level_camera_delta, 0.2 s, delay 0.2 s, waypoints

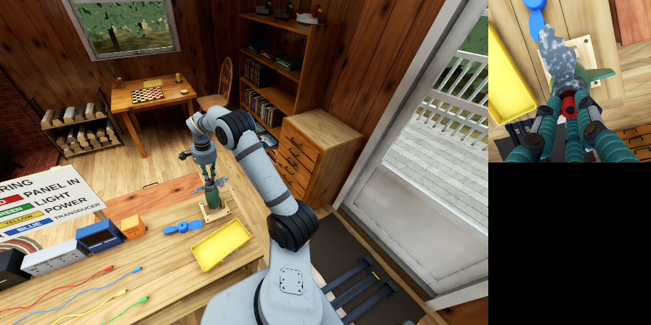R -163 674 598, 0 100 0, -80 0 60, 21. Camera 926, 0 69 73, 100 0 0

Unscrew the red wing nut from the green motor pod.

R501497500500399500492
